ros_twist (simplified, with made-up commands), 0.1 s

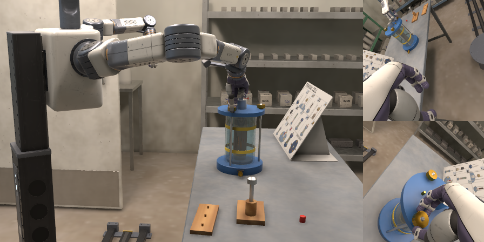R 547 -287 249, 0 -1 -100, 62 78 -1, 23, tips 15 27 124, 24 66 125, 6 65 125, -10 42 57, -22 42 51. L 565 457 332, 0 0 -100, 11 99 0, 39, tips 15 -20 125, 23 -73 125, 7 -74 125, -10 -40 66, -21 -39 59. Base. Camera -369 -1624 577, 46 86 -23, 88 -47 0

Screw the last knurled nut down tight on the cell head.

right_twist: {linear: {x: 0.000, y: 0.000, z: 0.000}, angular: {x: 0.01, y: 0.00, z: -1.23}}
right_gripper: {position: 0.008}
right_thumb: {thumb_x: -0.001, thumb_y: 0.019, thumb_z: -0.010}
right_index: {index_x: 0.000, index_y: 0.000, index_z: 0.000}
right_middle: {middle_x: 0.000, middle_y: 0.000, middle_z: 0.000}
right_ring: {ring_x: 0.000, ring_y: 0.000, ring_z: 0.000}
right_little: {little_x: 0.000, little_y: 0.000, little_z: 0.000}
left_twist: {linear: {x: 0.000, y: 0.000, z: 0.000}, angular: {x: 0.00, y: 0.00, z: 0.00}}
left_gripper: {position: 0.039}
left_thumb: {thumb_x: 0.000, thumb_y: 0.000, thumb_z: 0.000}
left_index: {index_x: 0.000, index_y: 0.000, index_z: 0.000}
left_middle: {middle_x: 0.000, middle_y: 0.000, middle_z: 0.000}
left_ring: {ring_x: 0.000, ring_y: 0.000, ring_z: 0.000}
left_little: {little_x: 0.000, little_y: 0.000, little_z: 0.000}
cmd_vel: {linear: {x: 0.000, y: 0.000}, angular: {z: 0.00}}
